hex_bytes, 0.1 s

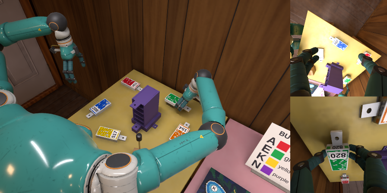R 195 779 696, -23 95 20, -65 0 -76, 50, tips 0 -35 145, 12 31 147, -12 31 146. L -309 575 710, 9 100 -2, 19 0 98, 102, tips 0 60 146, 12 -59 147, -12 -59 147. Base. Camera 832, 0 72 69, 100 0 0

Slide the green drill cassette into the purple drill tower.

8577F077185C802915B8B8008008008008008008008008008008008008008008002FF800800800800800800800800800800800800
